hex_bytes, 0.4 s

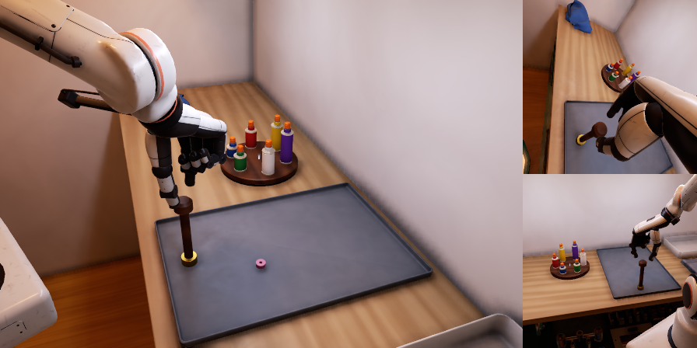R -139 415 620, 0 100 0, 27 0 96, 28, tips 22 32 177, 22 101 178, 9 62 106, -14 57 94, -30 56 84. Base. Camera 603, 0 53 85, 100 -1 0

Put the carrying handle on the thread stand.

8027FB96E800800800CBF800800800800800800800800800800800800800800800800800800
